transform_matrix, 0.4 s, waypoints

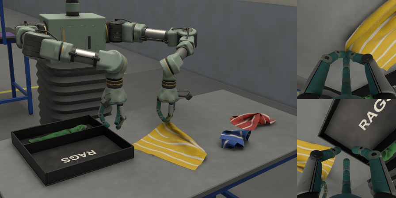R 556 -19 111, 0 0 -100, -98 -22 0, 32, tips 0 -24 147, 21 12 147, -21 12 147. L 497 257 57, 0 0 -100, 98 -19 0, 0, tips 0 7 146, 6 -6 147, -6 -4 147. Base. Camera 1667 -516 655, -81 47 -34, 49 87 4
right matrix: 0.218 -0.976 0.003 0.556 -0.976 -0.218 -0.003 -0.019 0.004 -0.002 -1.000 0.111; gripper: 0.032; thumb: 0.000 -0.024 0.147; index: 0.021 0.012 0.147; middle: -0.021 0.012 0.147
left matrix: 0.190 0.982 0.002 0.497 0.982 -0.190 -0.003 0.257 -0.003 0.002 -1.000 0.057; gripper: 0.000; thumb: 0.000 0.007 0.146; index: 0.006 -0.006 0.147; middle: -0.006 -0.004 0.147
base: 0.000 0.000 0.000

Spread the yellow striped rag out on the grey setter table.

right matrix: 0.306 -0.952 0.001 0.531 -0.952 -0.306 0.000 0.017 0.000 -0.001 -1.000 0.110; thumb: 0.000 -0.023 0.147
left matrix: 0.284 0.959 -0.005 0.429 0.959 -0.284 0.003 0.286 0.001 -0.005 -1.000 0.055; gripper: 0.033; thumb: 0.000 -0.018 0.129; index: -0.024 0.014 0.120; middle: 0.024 0.014 0.120
